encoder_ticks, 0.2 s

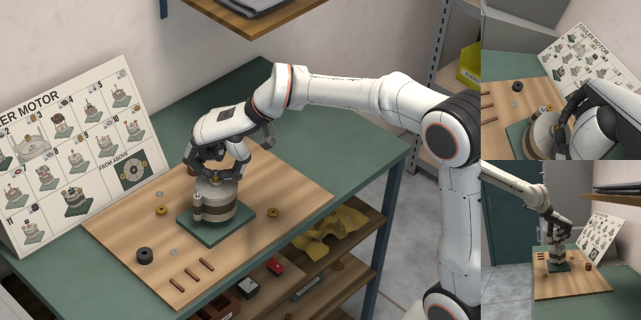R joints 11 9 107 27 44 -75, 649 -14 141, 3 1 -100, 89 45 3, 1, tips 24 51 154, 26 81 156, 9 64 89, -14 61 80, -31 59 72. Torso joints 411. Camera -165 944 1325, 46 -59 -67, -78 -63 2
2178,2153,3264,2352,2553,1195,1,24,51,154,26,81,156,9,64,89,-14,61,80,-31,59,72,411

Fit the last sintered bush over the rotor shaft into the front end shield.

2178,2151,3261,2345,2557,1200,0,24,51,154,26,81,156,9,64,89,-15,61,80,-30,59,73,411
